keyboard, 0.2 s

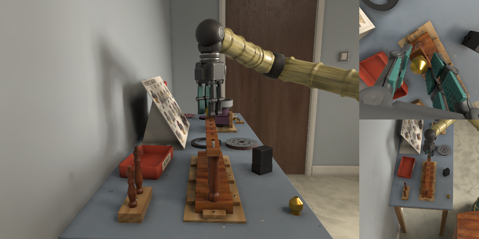R 92 143 827, -1 100 0, 59 0 -81, 36. Camera 321, -1 21 98, 100 3 0

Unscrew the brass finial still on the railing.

> r1 e12 x1
